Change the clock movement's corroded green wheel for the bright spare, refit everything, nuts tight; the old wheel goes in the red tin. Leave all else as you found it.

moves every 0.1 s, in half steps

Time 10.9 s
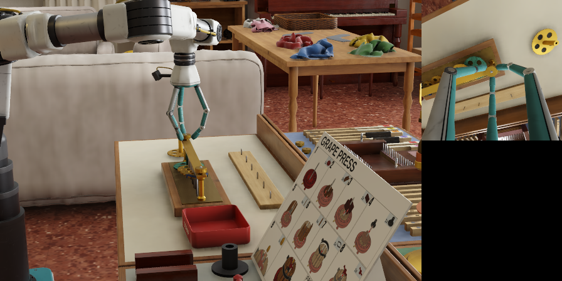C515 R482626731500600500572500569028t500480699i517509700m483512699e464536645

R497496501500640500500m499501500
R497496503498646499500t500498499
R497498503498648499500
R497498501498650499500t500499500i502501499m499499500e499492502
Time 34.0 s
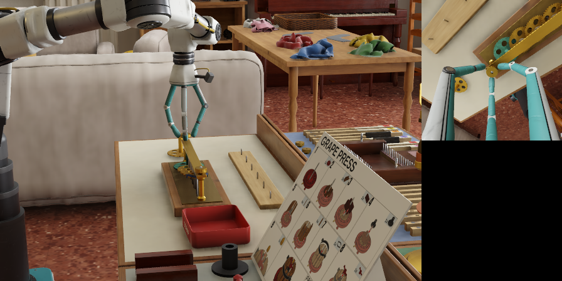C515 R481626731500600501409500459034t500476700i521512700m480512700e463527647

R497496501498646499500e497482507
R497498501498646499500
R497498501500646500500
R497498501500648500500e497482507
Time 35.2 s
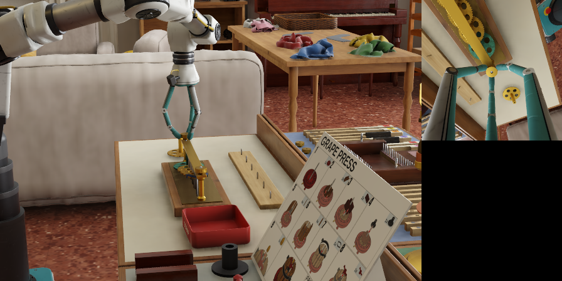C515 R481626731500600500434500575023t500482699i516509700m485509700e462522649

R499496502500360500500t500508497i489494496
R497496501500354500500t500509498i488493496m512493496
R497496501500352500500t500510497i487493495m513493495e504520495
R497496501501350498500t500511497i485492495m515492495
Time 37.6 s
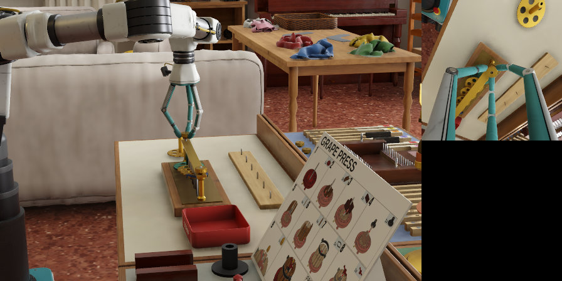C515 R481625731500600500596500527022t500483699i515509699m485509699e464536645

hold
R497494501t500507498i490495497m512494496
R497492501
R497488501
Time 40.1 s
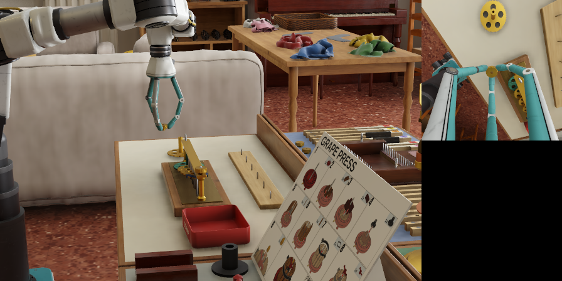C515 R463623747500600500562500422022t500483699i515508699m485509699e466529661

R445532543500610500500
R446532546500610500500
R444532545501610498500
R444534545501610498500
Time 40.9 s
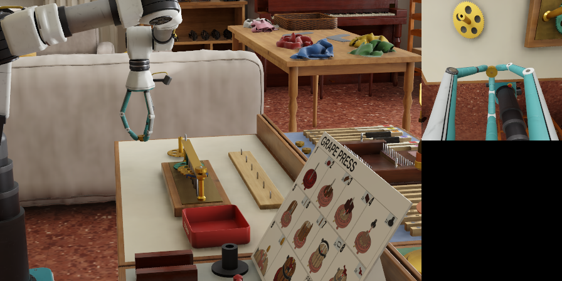C515 R447636761500600500452500412022t500483699i515508699m485509699e466529681

R468570528500584500500
R478568517500566500500
R487556510501542498500t500508498i488495496m513493495
R492544503t500506498i490496497m511494496
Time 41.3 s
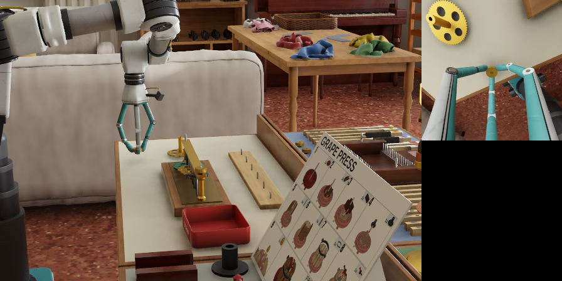C515 R443647765500600500422500437022t500483699i515509699m485509699e466534689

R496530500
R497518501500504500500t500505499i492497498m509495497
Rt500502500i497499499m503498499
Rt500499500i500500499m499500500
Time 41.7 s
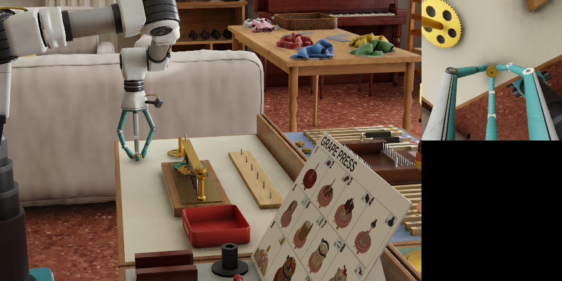C515 R442651765500600500420500441023t500482699i515509700m485509699e466537690

Ri501500500m499501500
Rt500498500i501501500m499501500
Rt500498500i502501500m498501500
Rt500495500i505503500m495503500
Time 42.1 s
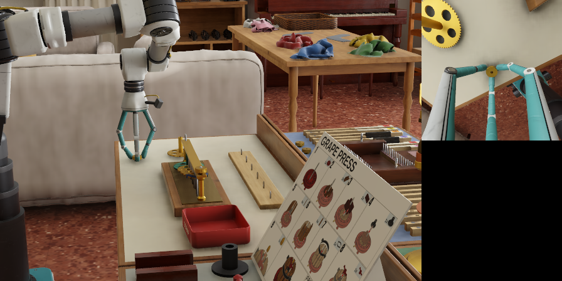C515 R442651765500600500420500441028t500480699i517510699m483510700e466537690

hold
Rt500497500
hold
Rt500499500
R497502501
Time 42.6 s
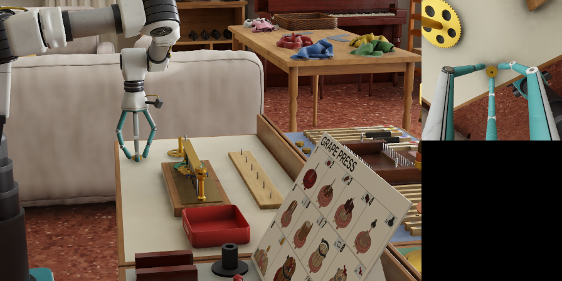C515 R442651765500600500420500441038t500475699i522512699m478513700e466537690

R497506501
hold
R497504501
hold
hold
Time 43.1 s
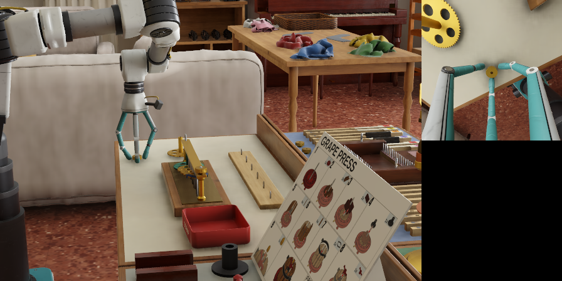C515 R442652765500600500420500441038t500475699i522512699m478513699e466537690

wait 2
R500488500t500498500i503502500m498501500
R498474499m497502500
R497454501i502501500m498501500
R498438499500502500500m501500500e498460484
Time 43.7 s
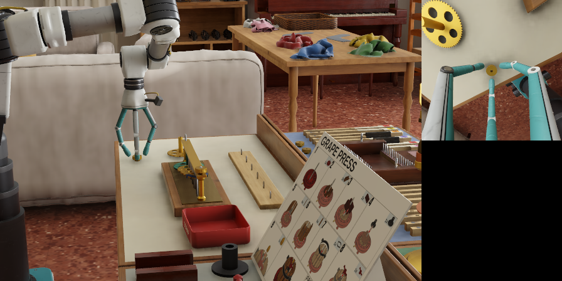C515 R442648765500600500419500441043t500473699i524514699m476514699e466536689

R502418494500510500500t500505499i494496499m507496499
R507404483500522500500t500502500i498499500m502499500
R519408456500536500500t500503499i496498499m503498499
R530424428500548500500t500499501i501501501m498501501
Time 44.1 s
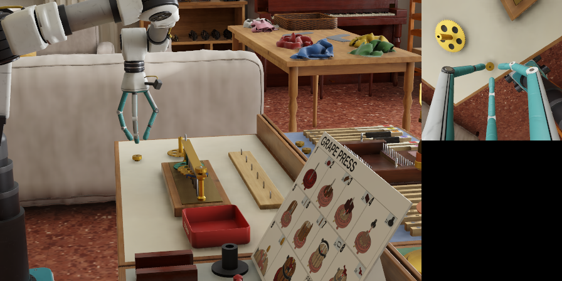C515 R444634761500600500413500451034t500476699i520512699m480512699e465527684

R541446404500560500500
R548464392500568500500
R550474388498574499500e489474378
R550480388497576501500e484478380
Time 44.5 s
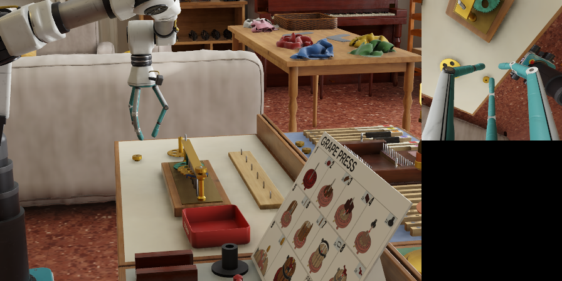C515 R452628744500600501401500486038t500475700i522513700m478513700e465521665

R548480392497580501500
R546482393500582500500
R545482395500584500500
R545482395498584499500
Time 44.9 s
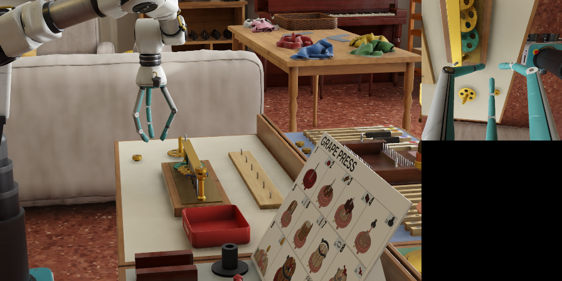C515 R459626727500600501405500530038t500475700i522513700m478513700e460518647

R544482397497584501500e465510390
R546482398497586501500e462522387
R544484397498586499500
R547484396498588499500e456536393
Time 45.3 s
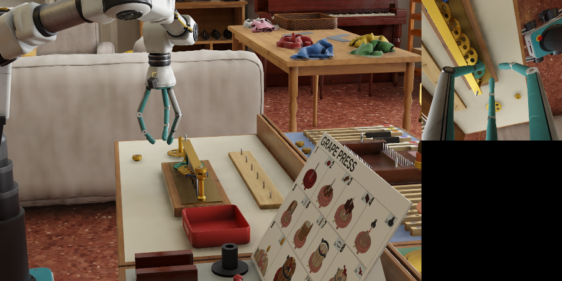C515 R467624710500600500428500570038t500475700i522513700m478513700e455520630

R546482398498586499500e452540396
R547482396498586499500
R545482395498586499500
R547482394498584499500
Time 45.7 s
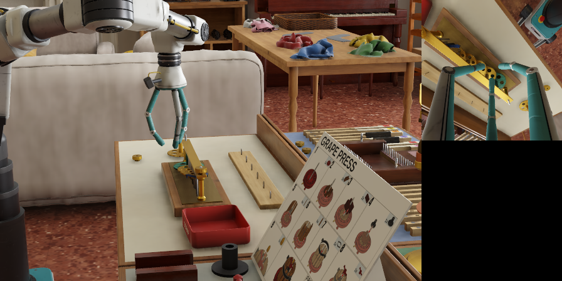C515 R474621694500600500468500595038t500475700i522513700m478513700e447526614

R546480393500582500500
R546482391500582500500e443538426
R549482390500580500500
R550482388498576499500
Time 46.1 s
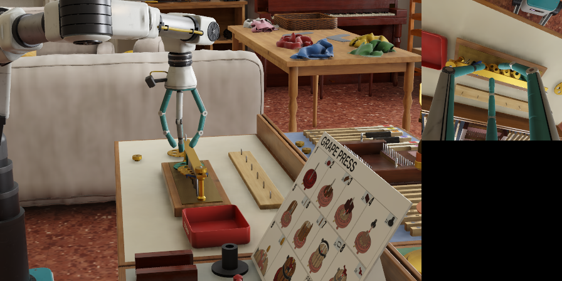C515 R482618677500600501511499599038t500475700i522513700m478513700e437531602

R550480387498572499500
R550480387498566499500
R544486397498556499500
R538494412498544499500
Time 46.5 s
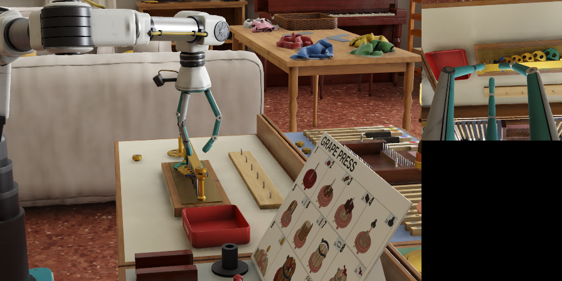C515 R490616659500600500545500589038t500475700i522513700m478513700e430535595

R525506441498530499500
R513514466498518499500
R503516486500510500500
R500512496
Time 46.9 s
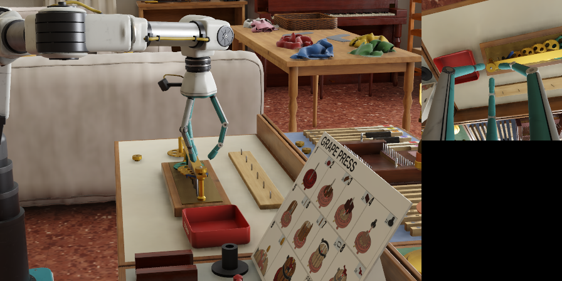C515 R492618653500600500554500584038t500475700i522513700m478513700e427537593

hold
hold
hold
hold
R499508502
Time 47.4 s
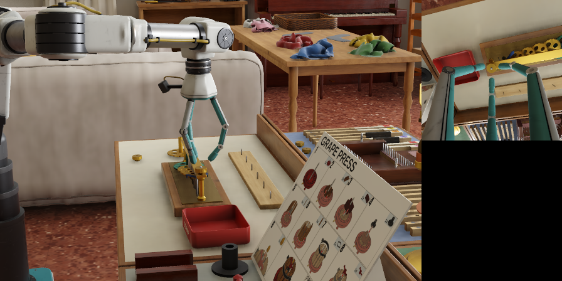C515 R492619653500600500554500584038t500475700i522513700m478513700e427537593

R497520501498500499500
R497534501
R497538501
R497532501
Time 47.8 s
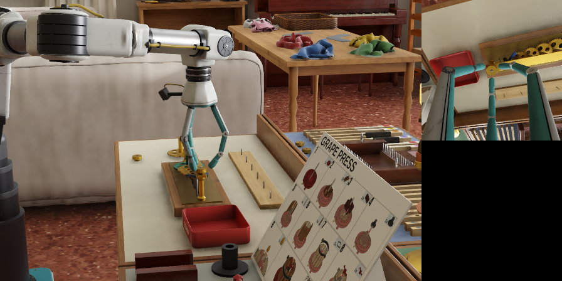C515 R493624653500600499554501584038t500475700i522513700m478513700e428538593

R497522501
hold
hold
hold
Rt500504500i497498500m503498500
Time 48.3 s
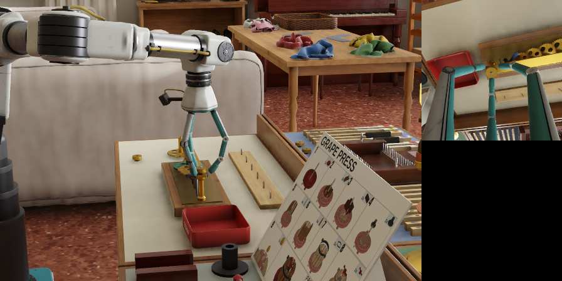C515 R493627653500600500554500584038t500475700i522513700m478513700e428539593

Rt500506500i495497500m505497500
Rt500506500i495497500m505497500
Rt500506500i495497500m505497500
Rt500506500i495497500m501499500
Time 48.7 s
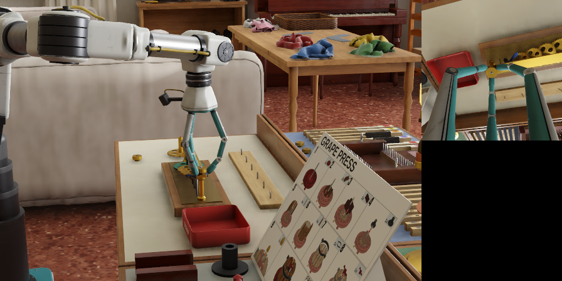C515 R493627653500600500554500584025t500481700i516509700m483510700e428539593

Rt500501499i495497499
Rt500505498m506496498
Rt500509497i491495496m512493496
Rt500510497i490494496m513493496
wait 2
R499496504500454500500t500512496i486492495m515491494
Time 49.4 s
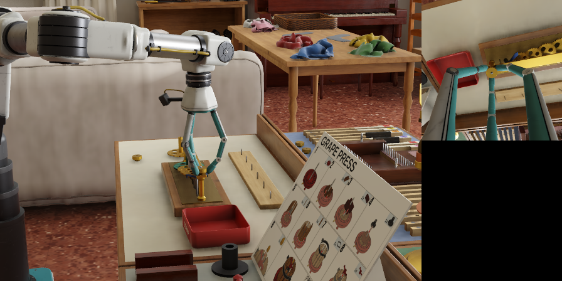C515 R493627653500600500554500584022t500483700i514508700m484509700e428539593

R497496503500408500500t500513496i485492494m516491494
R497496501500372500500i485491494m517491494
R497496501500364500500t500515495i484488493m520492493e499502497
R497496503500396500500t500517494i483487492m523491491
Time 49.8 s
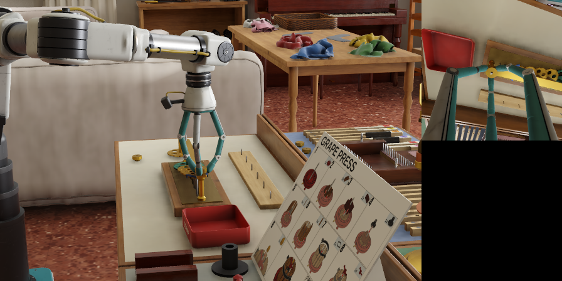C515 R493627653500600500503500600021t500483699i513509699m483507700e428540593

R499496504500438500500i481486492m524491491
Rt500518494i480486491
R497496503m524491491
hold
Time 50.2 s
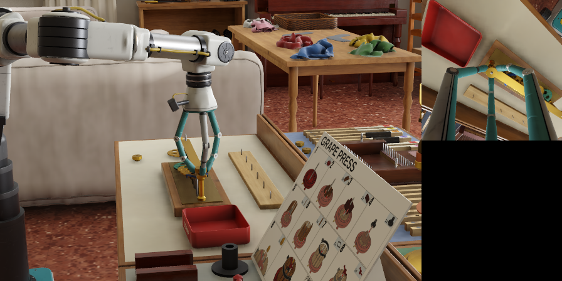C515 R493627653500600500476500597021t500483699i514508699m484508699e428539593

hold
R497496503500456500500t500517495i481486492m523492492
R497496503500410500500t500515495i483487492m521493492
R497496503500372500500t500514495i484488493m520493493e499500497
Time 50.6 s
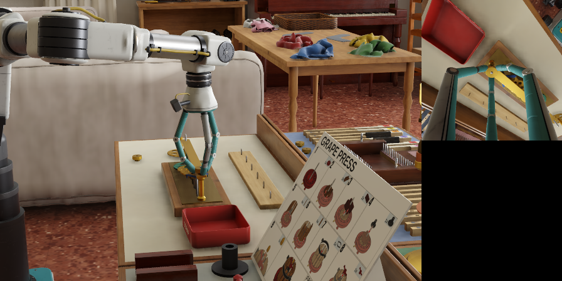C515 R493627653500600500459500591021t500483699i514508699m485508699e428540593

R497496503500356500500t500514496m519494494
R495496502500352500500i484490494m518494494
R495496502500350500500t500513496i485490494m517494494
R495496502500350500500
